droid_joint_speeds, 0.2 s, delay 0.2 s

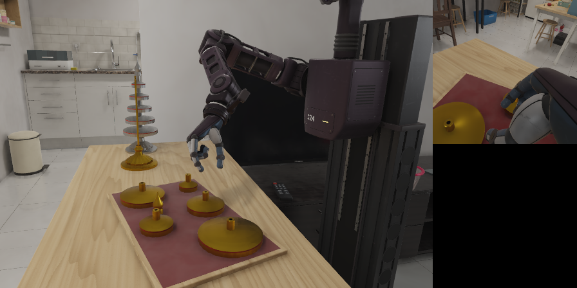R joints 112 15 -119 105 -125 37 -59, 513 118 140, -6 51 -86, 100 8 -1, 20, tips 12 17 104, 12 61 105, 5 37 62, -8 34 56, -18 33 50. Torso joints 525. Base. Camera 764 722 372, -39 -88 -27, -92 40 2

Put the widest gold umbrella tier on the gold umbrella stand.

[-0.28, -0.18, 0.06, -0.18, -0.32, 0.03, 0.19, 0.76, 0.000, 0.000, 0.000, 0.000, 0.000, 0.000, 0.000, 0.000, 0.000, 0.000, 0.000, 0.000, 0.000, 0.000, 0.000, -0.001, 0.000, 0.000, 0.00]
